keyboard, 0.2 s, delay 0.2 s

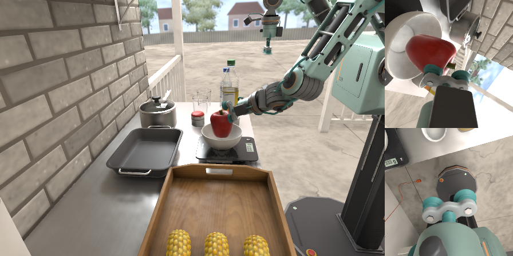R 297 149 969, 0 100 0, 13 0 99, 40. L 108 303 729, -68 46 57, -36 -89 29, 0. Camera 467, -2 44 90, 100 4 0

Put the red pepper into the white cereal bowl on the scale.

L> f11
